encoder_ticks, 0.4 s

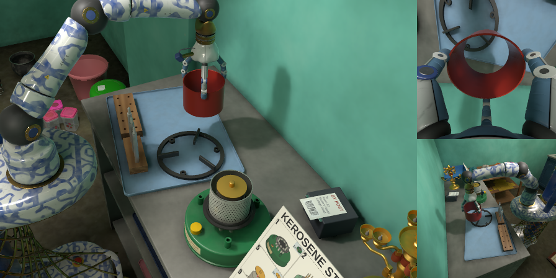R joints -38 45 -42 63 28 81 -75, 603 154 244, 0 0 -100, 26 97 0, 131, tips 0 -74 147, 64 37 147, -63 36 147. Torso joints 571. Base. Camera 284 -960 1052, 22 70 -68, 96 -26 4
1621,2557,1569,2769,2370,2973,1199,131,0,-74,147,64,37,147,-63,36,147,571,0,0,2048

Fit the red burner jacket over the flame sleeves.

1677,2507,1516,2824,2365,2989,1181,116,0,-61,149,48,26,150,-47,26,150,572,0,0,2048
